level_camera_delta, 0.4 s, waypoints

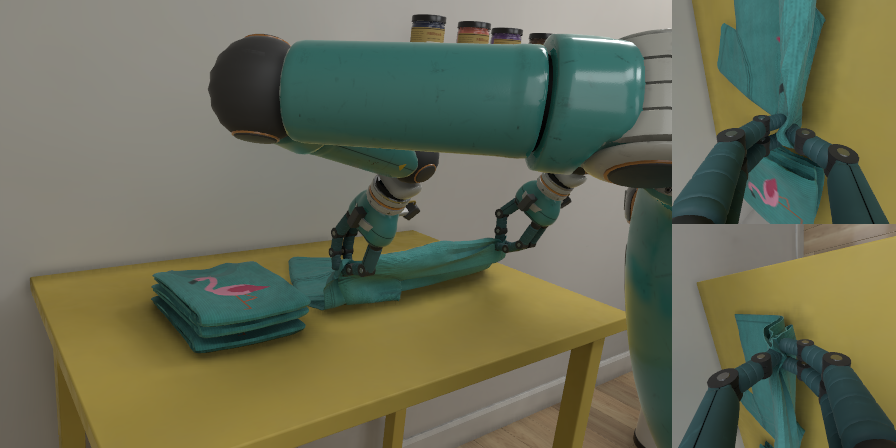R 353 294 1068, -32 83 45, 47 55 -69, 0, tips 0 -10 145, 12 3 145, -12 3 146. L 36 291 860, -31 83 46, 46 56 -69, 0, tips 0 9 145, 12 -5 147, -12 -5 146. Base. Camera 1138, 2 25 97, 100 -7 0

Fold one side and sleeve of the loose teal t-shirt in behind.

R515522479502500502500t500526485i500482490m500479488 L514522478503500502500t500473484i500523488m500521489 B500500500
